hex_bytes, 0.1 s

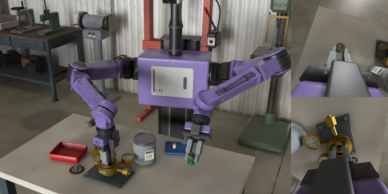R -154 736 1100, 0 100 0, -57 0 -82, 20. L 153 683 1036, -27 76 -59, -91 0 41, 23. Base. Camera 1607, -1 39 92, 100 2 0

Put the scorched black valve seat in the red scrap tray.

800800800800800800FEB800800800800800800FFF800800800
